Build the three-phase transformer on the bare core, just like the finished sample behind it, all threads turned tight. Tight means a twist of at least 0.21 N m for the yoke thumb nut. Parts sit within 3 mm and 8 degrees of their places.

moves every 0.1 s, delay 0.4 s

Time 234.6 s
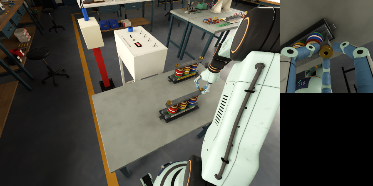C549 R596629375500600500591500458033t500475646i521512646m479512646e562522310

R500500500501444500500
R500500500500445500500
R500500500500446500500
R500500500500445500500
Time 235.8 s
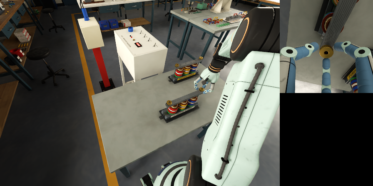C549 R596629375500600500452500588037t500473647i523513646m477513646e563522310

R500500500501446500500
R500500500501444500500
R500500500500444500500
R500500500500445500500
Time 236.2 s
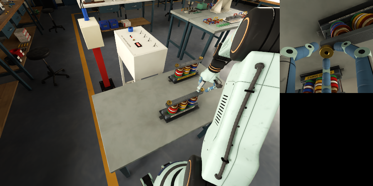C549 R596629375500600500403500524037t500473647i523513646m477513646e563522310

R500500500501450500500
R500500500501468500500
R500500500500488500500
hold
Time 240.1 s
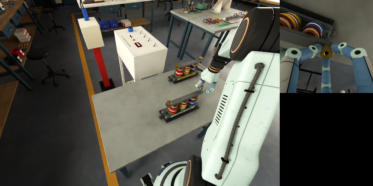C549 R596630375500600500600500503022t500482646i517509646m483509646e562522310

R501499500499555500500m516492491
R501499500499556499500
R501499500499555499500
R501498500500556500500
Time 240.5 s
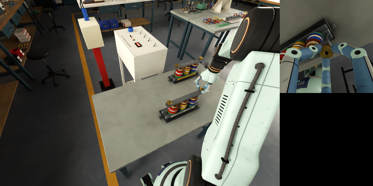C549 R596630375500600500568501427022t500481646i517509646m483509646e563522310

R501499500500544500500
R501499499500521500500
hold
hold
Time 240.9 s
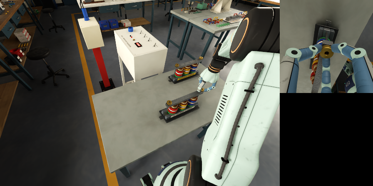C549 R596630375500600500492500400022t500482646i517510646m483510646e563522310

R500498499500498500500t500510496i488494494m513493494
R500498500500492500500t500503498i496498498m504498498
R500499500500474499500t500499500i501500500m499501500
R500499499500455499500t500497500i503501500m498502500
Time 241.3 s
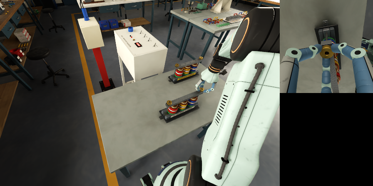C549 R596630375499600500473500404022t500482646i517510646m483510646e563522310

R500499499500446500500t500495500i505502500m497503500
R500500500500445501500t500493500i506502500m496503500
R500500500500445501500t500494500i504502500m497502500
R500500500501446500500t500497500m498501500
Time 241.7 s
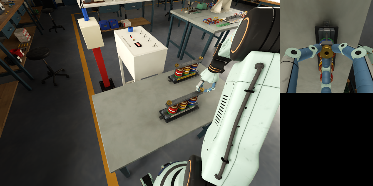C549 R596630375500600500500500400025t500480646i517511646m481510647e562522310

R500500500501445500500
R500500500500444500500
R500500500500445500500
R500500500500446500500
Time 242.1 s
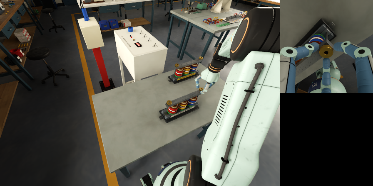C549 R596629375500600500573500432037t500473647i523513646m478513646e562522310

R500500500500445501500
R500500500500445501500
R500500500501445500500
R500500500501445500500
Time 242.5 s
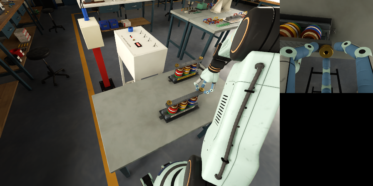C549 R596629375500600500598500519037t500473646i523513646m477513647e562522310

R500500500500445500500
R500500500500444500500
R500500500500444500500
R500500500500445500500
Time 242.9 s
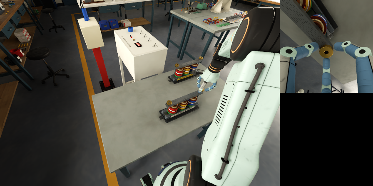C549 R596629375500600500553500585037t500473646i523513646m477513647e562522310

R500500500500444501500
R500500500500444501500
R500500500501445500500
R500500500501446500500
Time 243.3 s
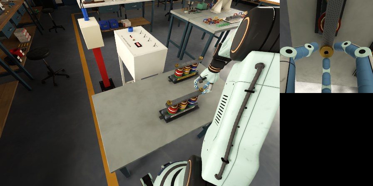C549 R596629375500600500473500596037t500473646i523513646m477513647e562522310

R500500500500445500500
R500500500500446500500
R500500500501445500500
R500500500501444500500
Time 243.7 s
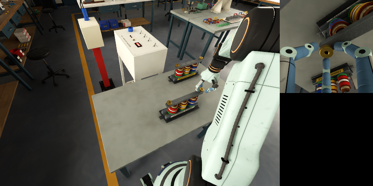C549 R596630375500600500415500553037t500473646i523513646m477513647e562522310

R500500500500445500500
R500500500500449500500
R500500500501467500500
R500500500
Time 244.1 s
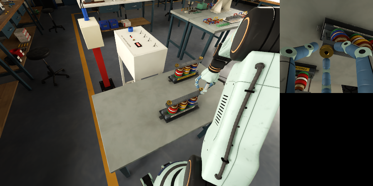C549 R596630375500600500404500473037t500473646i523513646m477513647e562522310

R500500500500498500500
hold
hold
Rt500506500i496498500m504498500
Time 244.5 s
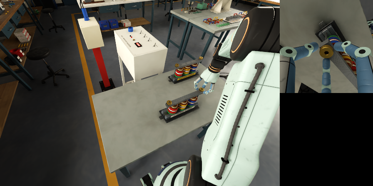C549 R596630375500600500435500424037t500473646i523513646m477513647e562522310

R500501500t500510500i492495500
Rt500505500m504498500
Rt500505500i496498500m504497500
Rt500499500i501501500m504497500
Rt500501500i499499500m501499500
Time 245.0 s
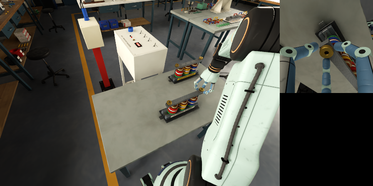C549 R596630375500600500436500423033t500476647i522512646m479512647e562522310

Rt500506497i491495496m507496496
R500500500500504500500t500511495i486492493m512494493
R500500500500524500500t500509496i488493494m510494495
R500500500500544500500t500510496i487493494m511493495
R500499500499553500500i486492493m511492494
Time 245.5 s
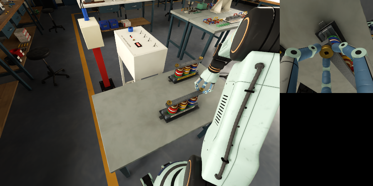C549 R596630375500600500436500423026t500480647i519511647m482511647e563522310

R500499500499555500500t500511495i485491492m513491493
R500500500500556500500t500513494i483490491m515490492
R500500500500555500500m515490491
R500499500499556500500
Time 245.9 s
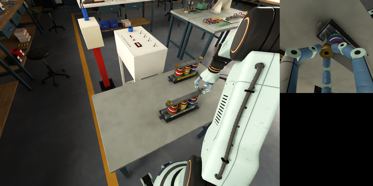C549 R596630375500600500413500450023t500481646i517509646m483511646e562522310

R500499500499555500500
R500499500500555500500
R500499500500555500500
R500499500499556500500
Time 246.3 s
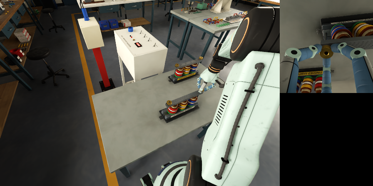C549 R596630375500600500405500531022t500481646i517509646m484510646e563522310

R500499500499556500500
R500499500500557500500
R500499500500556499500
R500499500500556500500t500514494m514489492
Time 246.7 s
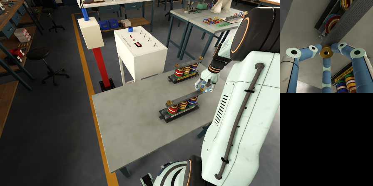C549 R596630375500600500468500595022t500481646i517509646m484510646e563522310

R500499500500555500500
R500499500499555500500
R500499500499557500500
R500499500500557500500
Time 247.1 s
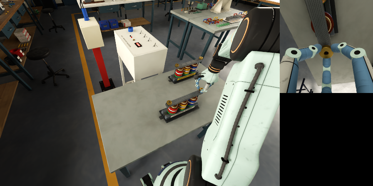C549 R596630375500600500540500592022t500481646i517509646m484510646e562522310

R500499500500555499500
R500499500499555500500
R500499500500555500500
R500499500500555500500
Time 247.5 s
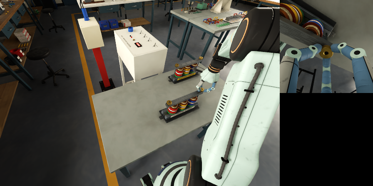C549 R596630375500600500598500521022t500481646i516509646m483510646e563522310

R499499500499555500500
R500499500499556500500
R500499500500556499500
R499499500500556499500
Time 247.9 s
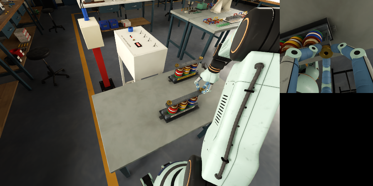C549 R596630375500600500582500442022t500481646i516509646m483510646e563522310

R499499500499552500500
R500499500499532500500
R500499500500511500500
Rt500509496i489492494m509492495
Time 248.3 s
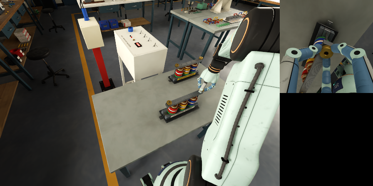C549 R596630375500600500511500401022t500481646i516510646m483510646e562522310

hold
R500499500500500500500
hold
R500499500500499500500t500505498i494496497m505496498
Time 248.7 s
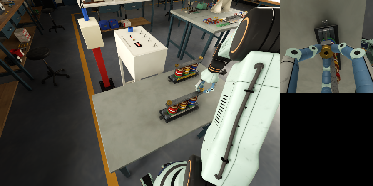C549 R596630375500600500472500404022t500481646i516509646m483510646e563522310

R500499501500497500500t500501500i499500500m501500500
R500499501500485500500t500498500i502501500m498501500
R500500500500464500500t500496500i503502500m497502500
R499500500500450500500t500493499i505502499m495503499
R499500500500446500500t500494500i505502500
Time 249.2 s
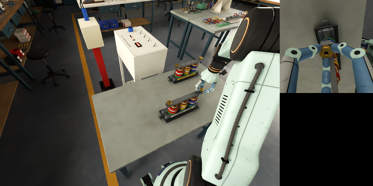C549 R596630375500600500474500403024t500481647i517510647m482510647e562522310

R500500500500444501500m497501500
R500500500501444501500t500499500i502501500
R500500500501445500500
R500500499500445500500
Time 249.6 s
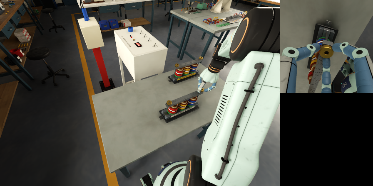C549 R596630375500600500539500408034t500474646i521513646m478513646e562522310

R500500500500444500500
R501500500500444500500
R500500500500445501500
R500500500500444501500
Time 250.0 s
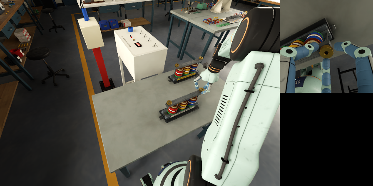C549 R596630375500600500594500466037t500473646i523513646m477513646e562522310

R500500500501445500500
R500500500501446500500
R500500500500444500500
R500500500500444500500
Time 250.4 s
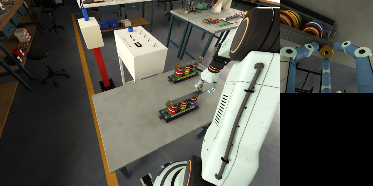C549 R596630375500600500592500539037t500473646i523513646m477513646e562522310

R500500500500445500500
R500500500500444500500
R500500500500445501500
R500500500500445501500
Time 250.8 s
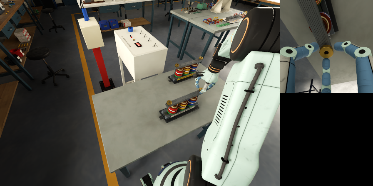C549 R596630375500600500524500597037t500473646i523513646m477513646e562522310

R500500500501445500500
R500500500501444500500
R500500500500445500500
R500500500500444500500
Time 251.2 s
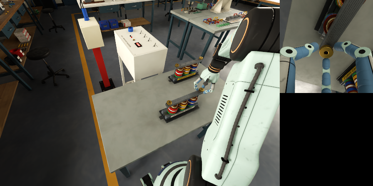C549 R596630375500600500453500588037t500473646i523513646m477513646e563522310

R500500500501445500500
R500500500501444500500
R500500500500444500500
R500500500500445500500
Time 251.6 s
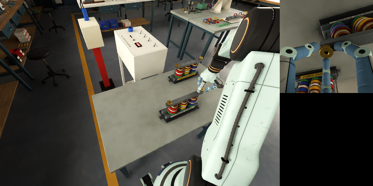C549 R596630375500600500401500515037t500473646i523513646m477513646e563522310

R500500500500457500500
R500500500500480500500
R500500500500495500500
hold
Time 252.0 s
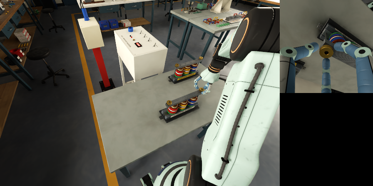C549 R596630375500600500417500445037t500473646i523513646m477513646e563522310

hold
Rt500510500i492495500m509496500
Rt500503499i496498498m505498498
Rt500503500i497498500m503498500
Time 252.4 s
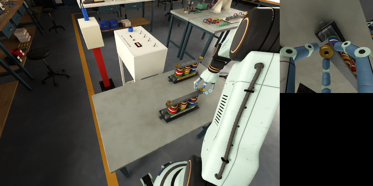C549 R596630375500600500436500423037t500473646i523513646m477513646e562522310

Ri496498500m504498500
Rt500499501i498499501m498501501
Ri497498500
Rt500503499i497498498m504498498
Rt500509497i490494495m512493495
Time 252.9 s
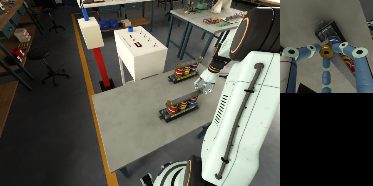C549 R596630375500600500436500424027t500478646i519511646m482511646e563522310

Rt500514494i484491491m518490491
Rt500508496i489494494m512493494
R500500500500512500500
R500499500500534500500
R500499501500551500500t500508497i488495494
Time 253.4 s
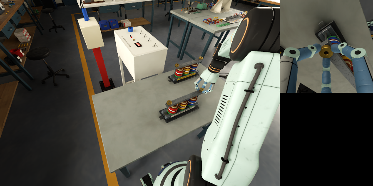C549 R596630375500600500436500424023t500480646i516509646m483510646e563522310

R500500501500556500500i487495494m512492494
R500499500500556500500t500510496i485494493m514491493
R500499500499556500500t500511495i483493491m515489491
R500499500499556500500
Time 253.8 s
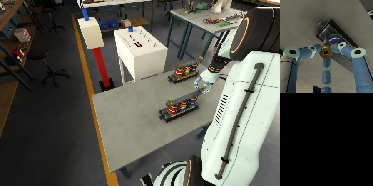C549 R596630375500600500409500458023t500480645i517508645m484510646e563522310

R500499500499556499500
R500499500500557499500i483494491
R500499500500555500500
R500499500500555500500
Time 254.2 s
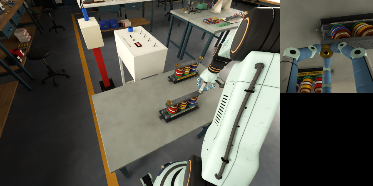C549 R596630375500600500408500539022t500480646i517508645m484510646e563522310

R500499500499555500500
R500499500499555500500
R500499500500556500500
R500499500500557500500
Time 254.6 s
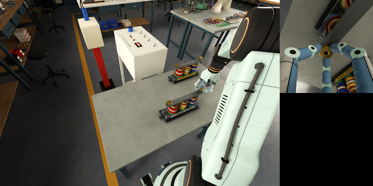C549 R596630375500600500468500595022t500480646i517508645m484510646e562522310

R500499500500556500500
R500499500500556500500
R500499499500556500500i483495492
R500499500500556500500
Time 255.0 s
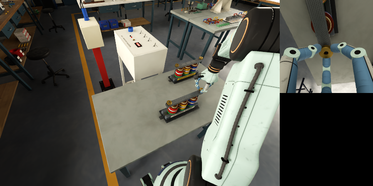C549 R596630375500600500549500587022t500480646i517508645m484510646e562522310

R500499500499556500500
R500499500499555500500
R500499500500556500500
R500499500500556500500
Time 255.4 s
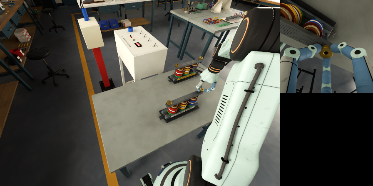C549 R596630375500600500598500521022t500480646i516509645m484510646e562522310

R499499500500555500500
R499499500499556500500
R499499500499556500500
R500499500500556499500
